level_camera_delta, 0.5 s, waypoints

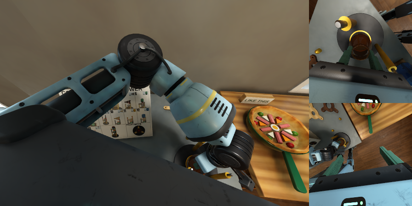R 432 89 29, 0 100 0, 94 0 -34, 110. L 193 476 71, 0 100 0, -91 0 -40, 49. Base. Head 20 52. Camera 1357, 0 78 62, 100 0 0

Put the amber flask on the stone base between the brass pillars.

R500500500 L500505500500500500513 B500500500
